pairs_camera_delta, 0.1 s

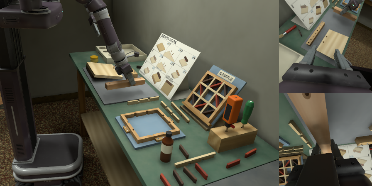R -47 -64 1337, 35 72 59, -45 -43 78, 35. L -241 -388 1605, 40 91 -8, -72 26 -64, 60. Base. Camera 637, 6 -89 -45

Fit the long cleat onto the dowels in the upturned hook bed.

R: position x=-11 y=-23 z=+18 rotation rx=+0.5 ry=-6.7 rz=-3.4 grip=-34 | L: position x=+0 y=+0 z=+0 | base forward=+0 left=+0 turn_left=+0.0
